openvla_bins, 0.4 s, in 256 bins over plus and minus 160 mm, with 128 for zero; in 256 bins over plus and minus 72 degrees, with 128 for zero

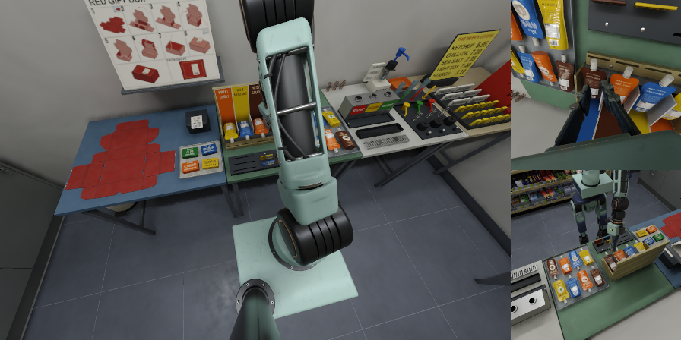R 91 -244 857, 14 13 98, -79 62 3, 25. Base. Camera 757, 0 -50 -87

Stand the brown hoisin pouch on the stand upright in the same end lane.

143 158 126 163 127 82 60 128 128 128
